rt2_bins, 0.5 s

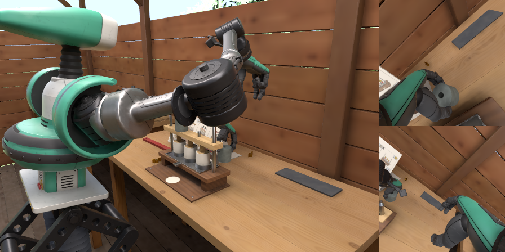R 510 -260 387, 0 1 -100, 100 -1 0, 60, tips 15 9 124, 23 84 125, 6 84 125, -10 40 66, -21 39 59. L 619 -38 118, -20 1 -98, -98 4 20, 51, tips 15 -14 124, 24 -80 126, 6 -80 125, -10 -41 59, -21 -40 54. Base. Camera -154 -842 553, 57 77 -28, 80 -60 -3

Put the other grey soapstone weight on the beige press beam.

0 128 128 128 128 128 128 96 128 128 128 128 128 128 128 128 128 128 128 128 128 128 128 109 156 218 128 129 75 158 129 127 128 128 128 128 128 128 128 128 127 126 127 127 126 128 128 128
